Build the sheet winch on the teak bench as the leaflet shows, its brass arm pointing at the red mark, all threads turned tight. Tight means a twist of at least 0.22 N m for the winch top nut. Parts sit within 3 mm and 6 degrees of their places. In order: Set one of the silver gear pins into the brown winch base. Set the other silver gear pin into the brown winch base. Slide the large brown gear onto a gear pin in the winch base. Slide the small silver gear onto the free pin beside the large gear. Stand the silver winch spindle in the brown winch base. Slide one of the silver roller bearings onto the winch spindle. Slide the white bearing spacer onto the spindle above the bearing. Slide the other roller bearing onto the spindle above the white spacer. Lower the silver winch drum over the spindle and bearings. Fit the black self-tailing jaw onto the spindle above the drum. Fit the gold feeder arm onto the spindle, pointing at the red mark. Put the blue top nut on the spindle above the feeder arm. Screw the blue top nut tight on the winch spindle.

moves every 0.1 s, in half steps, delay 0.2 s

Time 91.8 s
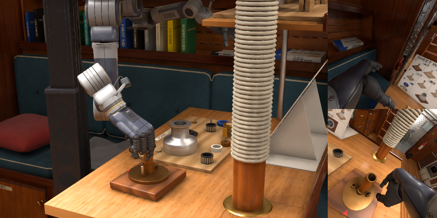C517 R487613528505599511591500459009t515530624i515564626m506544574r490540566l479539559e455602592 L574569709536571439414500449096t515512623i521394624m504394625r487393622l472396602e475551777

R601518518510450497500
R598524536510452497500
R594524554510456497500e514492475
R583522575508462500500
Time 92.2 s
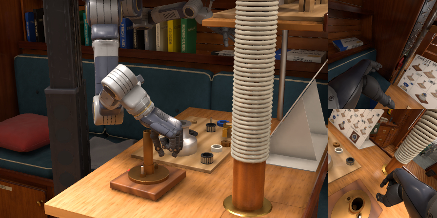C517 R508615531500598520600501497009t515530624i515564626m506544574r490540566l479539559e458599580 L574570708536571439414500449096t515512623i521394624m504394625r487393622l472396602e475551777

R572516592508466500500
R563510604510472501500
R553506611510478501500
R543504616508482501500
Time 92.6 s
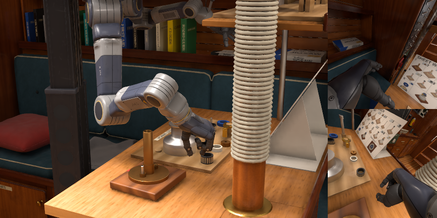C517 R526619548492596526597501526009t515530624i515564626m506544574r490540566l479539559e461599580 L574569708536571439414500449096t515512623i521394624m504394625r487393622l472396602e475551777

R535502618508484501500
R528498621508488501500
R524496621508490501500
R520496621508492501500
